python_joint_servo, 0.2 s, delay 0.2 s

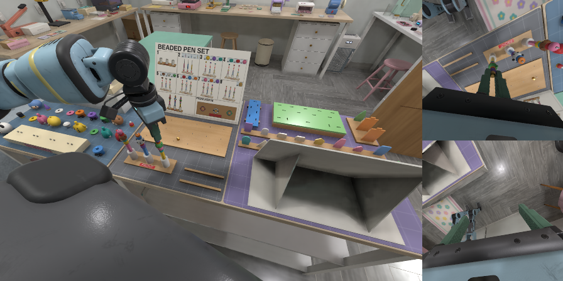R joints 25 116 19 103 120 -99 20, 389 -467 352, 0 0 -100, 0 -100 0, 110. L joints 113 75 -81 125 93 -96 -152, 398 350 160, -1 0 -100, 38 92 0, 12. Torso joints 401. Base. Head 30 48. Camera 184 39 513, 58 33 -74, 50 -87 0
right.servo_j([0.442, 2.026, 0.336, 1.794, 2.088, -1.733, 0.352])
right.gripper.move(0.110)
left.servo_j([1.976, 1.306, -1.407, 2.179, 1.617, -1.668, -2.659])
left.gripper.move(0.012)
torso.move(0.401)
base.move(0.000, 0.000, 0.000)
head.move(0.521, 0.839)

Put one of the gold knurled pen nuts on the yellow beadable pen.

left.servo_j([1.974, 1.306, -1.408, 2.180, 1.615, -1.667, -2.652])
left.gripper.move(0.027)
head.move(0.519, 0.839)
